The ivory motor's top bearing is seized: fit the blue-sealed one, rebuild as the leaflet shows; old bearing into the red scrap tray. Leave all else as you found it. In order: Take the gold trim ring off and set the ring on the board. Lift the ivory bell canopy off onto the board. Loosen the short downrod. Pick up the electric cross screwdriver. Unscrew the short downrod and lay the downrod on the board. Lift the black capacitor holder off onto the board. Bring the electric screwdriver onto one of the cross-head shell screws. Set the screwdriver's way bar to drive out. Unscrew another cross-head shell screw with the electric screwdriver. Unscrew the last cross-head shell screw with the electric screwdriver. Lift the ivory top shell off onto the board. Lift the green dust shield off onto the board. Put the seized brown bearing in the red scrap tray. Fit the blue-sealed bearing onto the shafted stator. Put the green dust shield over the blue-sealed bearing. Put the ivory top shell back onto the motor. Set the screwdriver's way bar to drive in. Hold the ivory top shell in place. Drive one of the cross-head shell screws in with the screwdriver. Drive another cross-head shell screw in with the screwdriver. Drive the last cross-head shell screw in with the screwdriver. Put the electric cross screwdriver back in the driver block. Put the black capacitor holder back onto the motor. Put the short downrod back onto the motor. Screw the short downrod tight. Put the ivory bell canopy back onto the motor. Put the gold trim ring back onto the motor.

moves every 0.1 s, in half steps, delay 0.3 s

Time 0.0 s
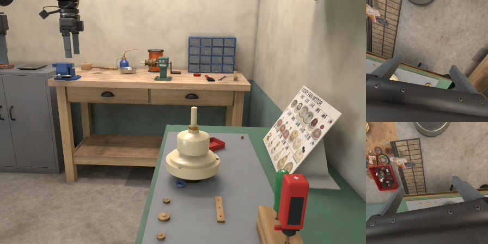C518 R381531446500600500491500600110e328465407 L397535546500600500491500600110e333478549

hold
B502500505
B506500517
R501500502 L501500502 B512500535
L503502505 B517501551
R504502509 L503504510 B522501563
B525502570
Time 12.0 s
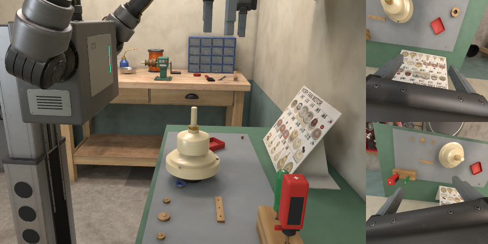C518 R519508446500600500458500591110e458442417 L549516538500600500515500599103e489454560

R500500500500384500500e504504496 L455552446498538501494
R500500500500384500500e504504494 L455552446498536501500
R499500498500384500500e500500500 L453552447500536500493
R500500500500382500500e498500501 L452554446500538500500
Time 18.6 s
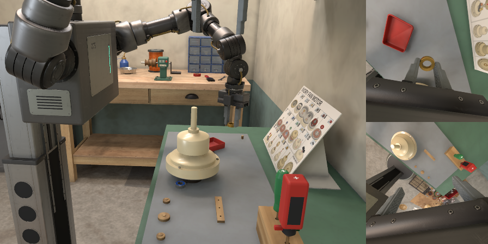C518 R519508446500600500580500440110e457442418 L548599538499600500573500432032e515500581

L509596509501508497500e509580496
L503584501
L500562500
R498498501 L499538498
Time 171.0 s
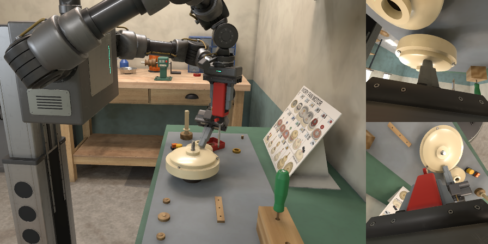C518 R529567490500600500417501556042e496477439 L516606503462570440584499446000e513536598

R499528498
R499524498
R502522499
R500520500
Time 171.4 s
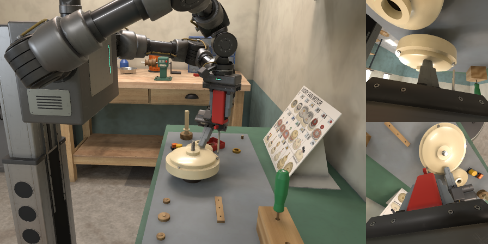C518 R529574490501600500417500556042e498480439 L516606503462570440584499446000e513536598

hold
R502518499
hold
hold
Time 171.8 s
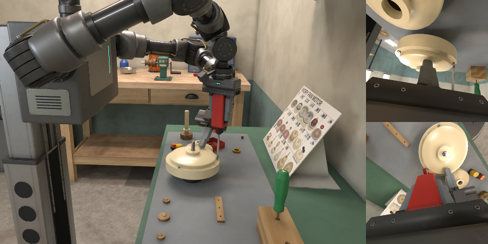C518 R528576490501600500418501557042e499483439 L516606503463571440585499447000e513536598

R502518499
hold
hold
R502518499
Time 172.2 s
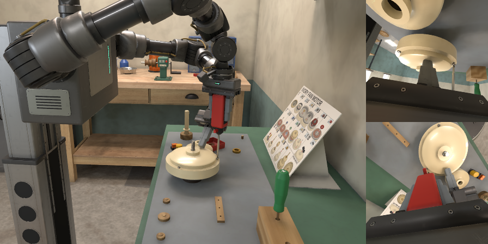C518 R529576490501600500417501557042e499483439 L516606503463571440585499447000e513536598

hold
R502518499
hold
R502518499
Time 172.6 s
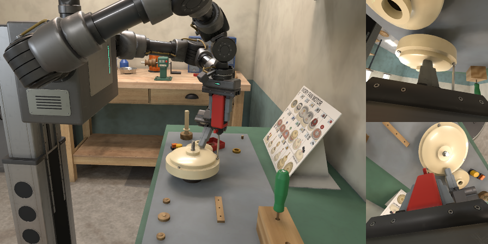C518 R528576490501600500417501557042e499483439 L516606503463571440585499447000e513536598

hold
hold
R502518499
hold
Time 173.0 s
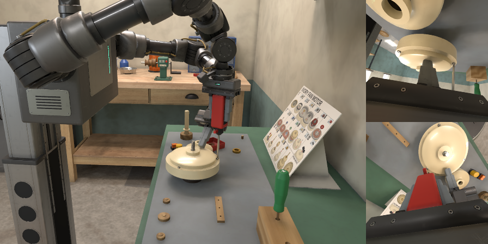C518 R528576490501600500417501557042e499483439 L516606503463571440585499447000e513536598

R502518499
hold
hold
R502518499
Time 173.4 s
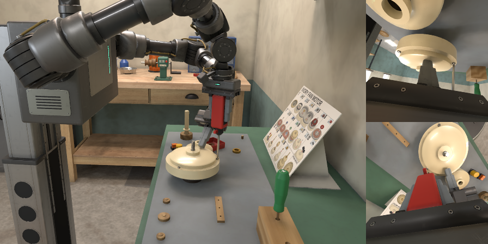C518 R528577490501600500417501556042e499483439 L516606503463571440585499447000e513536598

hold
R502518499
hold
hold
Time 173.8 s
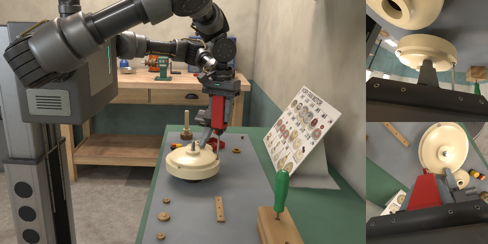C518 R528577490501600500417501556042e499483439 L516606503463571440585499447000e513536598

hold
hold
hold
hold
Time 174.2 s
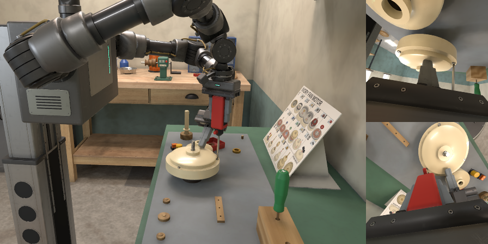C518 R528577490501600500417501556041e500483439 L516606503463571440585499447000e513536598

hold
hold
hold
hold
